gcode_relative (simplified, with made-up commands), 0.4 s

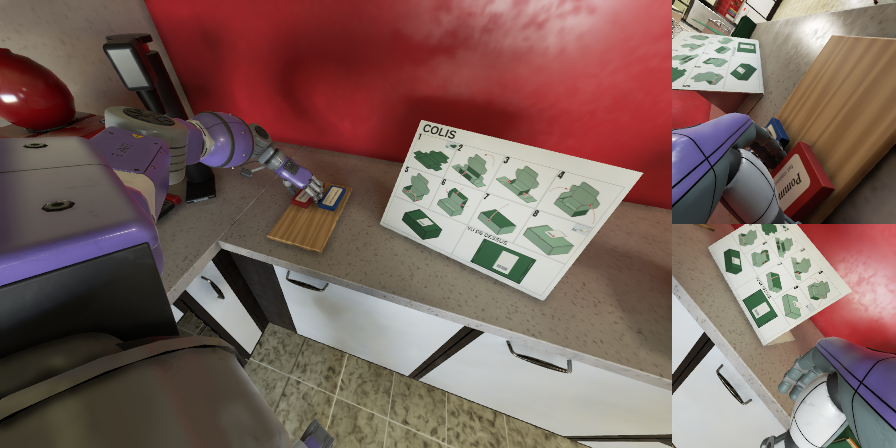R 401 -315 1043, 17 -9 -98, 80 59 9, 50, tips 15 14 125, 21 79 126, 4 79 125, -13 80 121. L 476 520 918, 33 10 -94, -30 95 -1, 73, tips 15 -3 125, 21 -91 125, 5 -91 126, -12 -92 121. Base. Head 42 46. Camera 112 54 1386, 52 46 -72, 67 -74 0

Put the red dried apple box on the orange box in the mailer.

T1 G91 G1 X0.0 Y0.0 Z0.0 A0.0 B0.0 C0.0 S50.2
T2 G91 G1 X0.3 Y-2.2 Z-0.5 A0.0 B0.0 C0.0 S60.6
T2 M100 (thumb) 0.0 -7.4 0.0
T2 M100 (index) 0.1 9.0 -0.2
T2 M100 (middle) -1.0 8.2 0.0
T2 M100 (ring) 0.0 9.1 0.0
